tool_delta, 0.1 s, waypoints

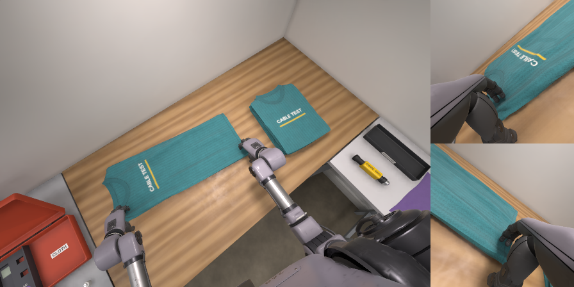R 153 869 283, 0 100 1, -49 -1 87, 65, tips 15 6 124, 24 87 125, 5 87 125, -14 87 122, -36 87 109. L -370 869 -11, 0 100 1, 49 1 -87, 65, tips 15 -7 124, 24 -87 125, 5 -87 125, -14 -87 122, -37 -89 109. Base. Camera 1694, 0 93 36, 100 0 0

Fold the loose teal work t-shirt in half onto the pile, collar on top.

R500497479500500500501t500499500i500500500m500500500r500499501l501499500 L500502479500500500499t500500500i500500500m500501500r500500500l500500500 B500500500
